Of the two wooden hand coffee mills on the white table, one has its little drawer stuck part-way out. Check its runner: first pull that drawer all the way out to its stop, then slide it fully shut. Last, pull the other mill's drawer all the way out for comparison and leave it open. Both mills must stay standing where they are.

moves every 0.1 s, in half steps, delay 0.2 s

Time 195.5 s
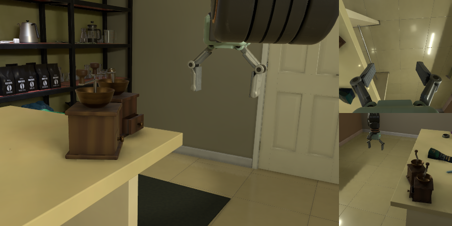C512 R524523397500600500588500452096e520488324

hold
B503500500
B511500500
B523500501
B535501501
B546501501
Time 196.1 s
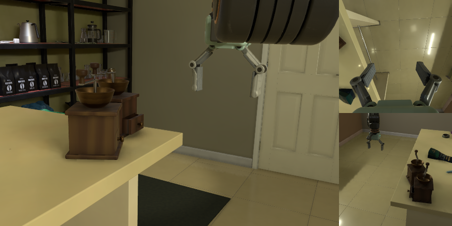C512 R526523402500600500588500453096e522488328

B553501501
B561501501
B566501501
B570501502
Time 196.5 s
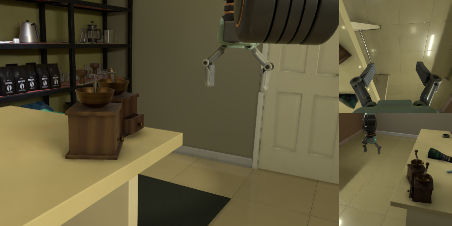C512 R534523419500600500588500453096e531488347

B569501502
B570501502
B565500501
B561500501
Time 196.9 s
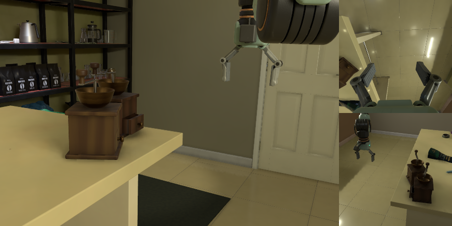C512 R547523445500600500588500453096e544488372

B553500501
B544501501
B534500501
B523500501
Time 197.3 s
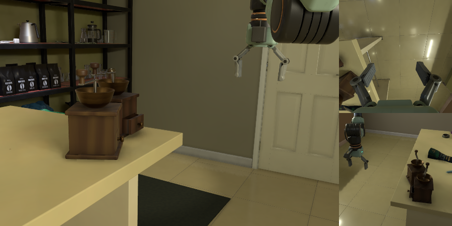C512 R558523466500600500588500453096e554488393

B511500500
hold
hold
hold
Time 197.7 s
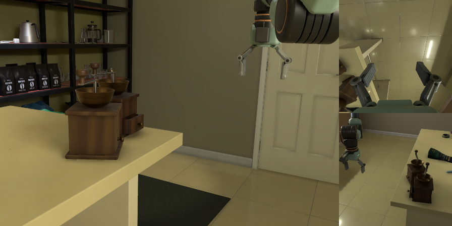C512 R560523471500600500589500453096e557488398

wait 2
R500502500
R500512500e500512500
R500530500e500530500
R500546500e500544500
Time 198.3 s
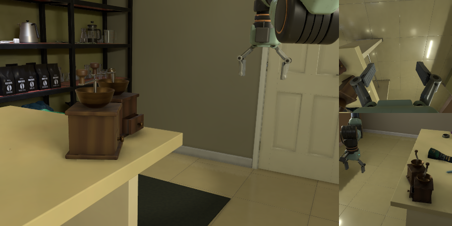C512 R560524471500600500589500453096e557489398

R500552500e499548498
R500552500e499546498
R500548500e499546498
R500540500e500542500
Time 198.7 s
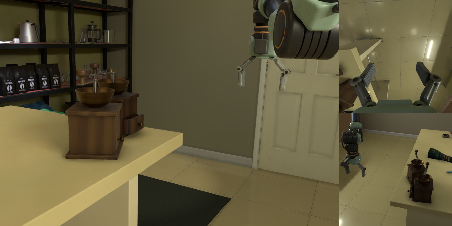C512 R560533471500600500589500453096e557498398

R500528500e501540502
hold
hold
hold
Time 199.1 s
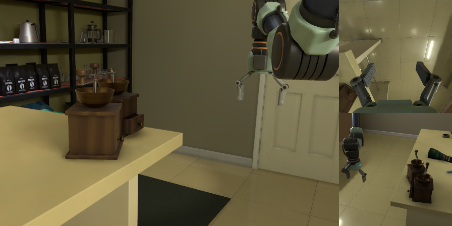C512 R560541471500600500589500453096e557506398

hold
R500502500
R498502501
R491502499501494502500
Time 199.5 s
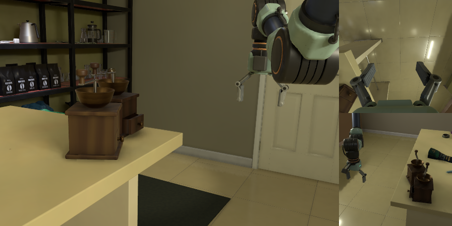C512 R560540471500600500589500453096e557506398

R480504500502488506500
R467508499504480509500
R456510499505474511500
R447512499507468512500
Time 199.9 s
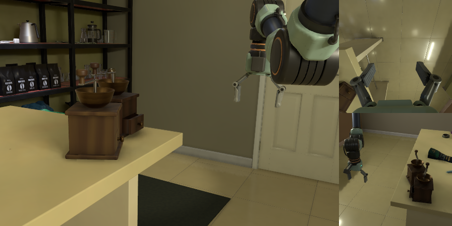C512 R556541471496600501592504461096e556506397

R445512499508466514500
R445514499508466514500
R447512503510466513500
R449512502512466512500
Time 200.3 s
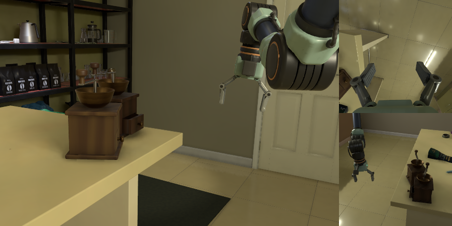C512 R545544471487599505598514484096e554508395

R451512502512466512500
R451512502512466512500
R451510502514468512500
R453510503515468511500
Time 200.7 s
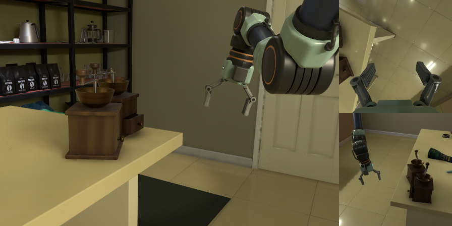C512 R535546471477597508597522510096e552510393

R453510503515468511500
R454512504515468511500
R456512504515468511500
R457510505518468512500
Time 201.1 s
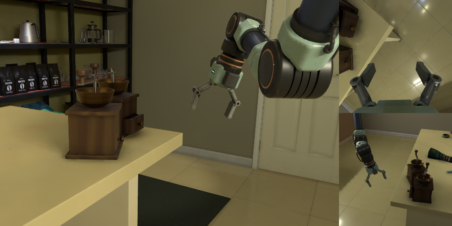C512 R524549472466593512589527537096e550511391

R457508507520468511500
R459508507519470509500
R459510505519470509500
R461510506521470508500
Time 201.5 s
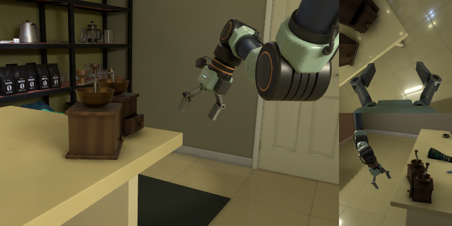C512 R515551473457589516576527559096e549512390

R461510506522470510500
R464508507522472510500
R464508507523472508500
R465508509525472507500
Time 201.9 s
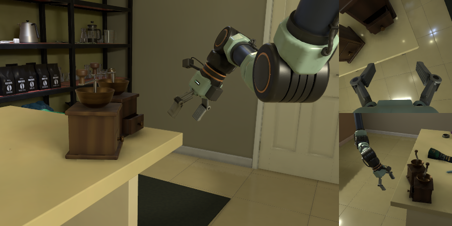C512 R508552475449584518562521576096e548512389

R466508508525474507500
R469508509523474508500
R471508508523476508500
R478504509520482507500
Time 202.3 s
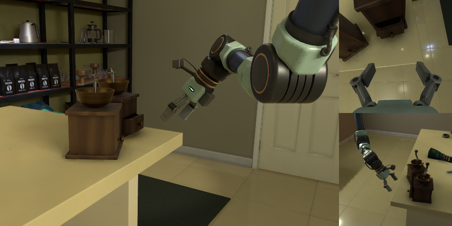C512 R500554477440577521542508590096e547512389

R484504504515488504500
R490502502510492502500
hold
R498500501500498500500
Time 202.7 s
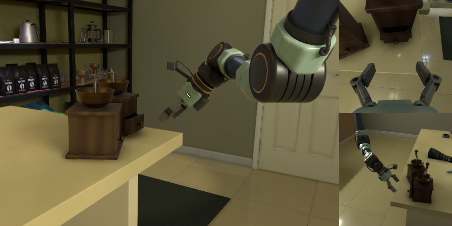C512 R497555478436573523535501594096e547512389

hold
hold
hold
hold
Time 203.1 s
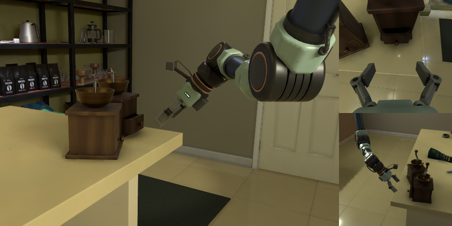C512 R497555478436573523534501594096e547512389

R498502501500500500460
R493506503500500500460
R484510509502500499460
R471516514502500499460
R462520518500500500460
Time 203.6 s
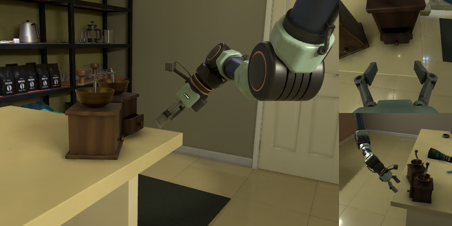C512 R495556479436573523534500594077e546511390

R457518521501500502471
R458514518
R462508514
R472502512
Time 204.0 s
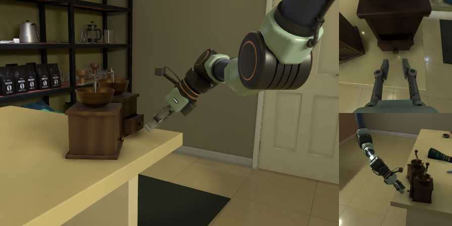C512 R486560483435573523534500594034e542507395

R483500507
R491500504
hold
hold
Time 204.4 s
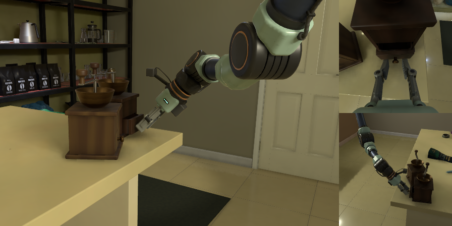C512 R483560484436573523534500594034e539504398

hold
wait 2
R500500500500500500466
hold
hold
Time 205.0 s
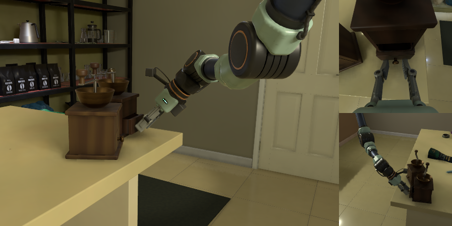C512 R483560484436573523534500594028e539504398

hold
hold
hold
R500504500
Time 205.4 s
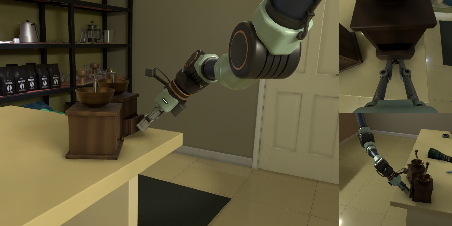C512 R483560484436573524534500594014e539504398

R501508502
R506510499
R516510496
R527510491
R538510486
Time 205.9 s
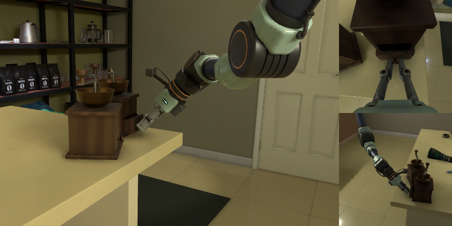C512 R483560484435572524534500594014e540504398

R541510485
R541510485
R536510487
R528508490
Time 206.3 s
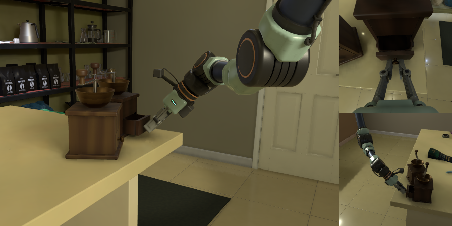C512 R490561482435572524534500594014e544508394

R518506492
R511504495
hold
R504504498
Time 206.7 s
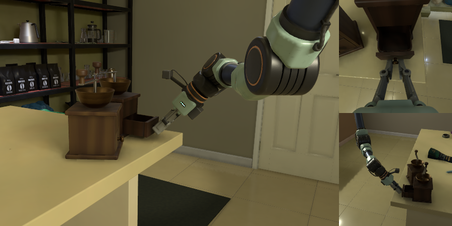C512 R494561480435572524534500594014e545510392

R504504498
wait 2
R496504500
R486506504
R473506509
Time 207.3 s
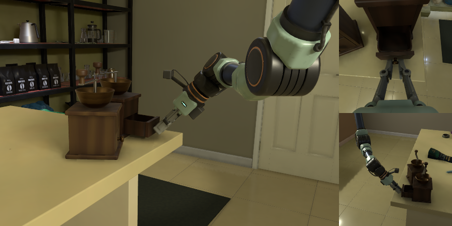C512 R494561480435572524534499594014e545510392

R463506511
R458504514
R454504515
R456506514
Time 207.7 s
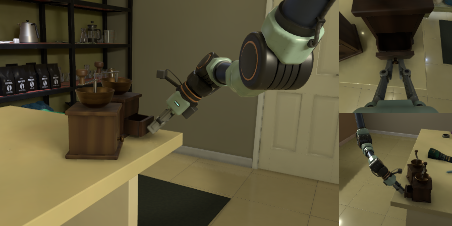C512 R487561483435573524534500594014e542507395

R462506512
R469508509
R475510507
R480510504
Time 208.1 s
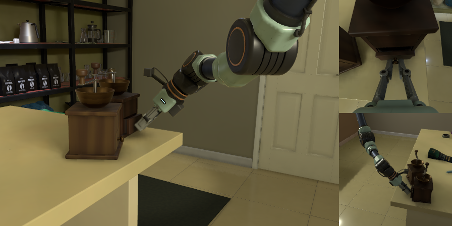C512 R480560486435572524534500594014e538501400

R488510503
R494506501
R497502499
R497500499
